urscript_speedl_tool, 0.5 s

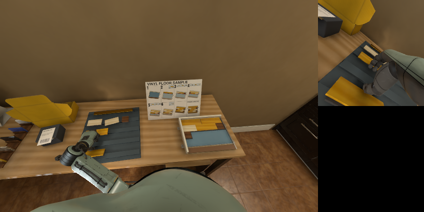R -438 762 344, -3 99 16, -13 -16 98, 57, tips 19 20 149, 31 97 150, 8 96 149, -13 49 80. Base. Head 23 49. Camera 1655, 0 75 66, 100 0 0

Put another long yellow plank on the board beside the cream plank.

speedl(in_tool([0.000, -0.021, -0.004, 0.08, 0.00, 0.00]), a=5)
rq_move(108)
set_thumb([0.000, -0.008, -0.001])
set_index([0.000, 0.000, 0.000])
set_middle([0.000, 0.000, 0.000])
set_ring([0.000, 0.000, 0.000])
set_base([0.000, 0.000, 0.000])
set_head([0.00, 0.00])
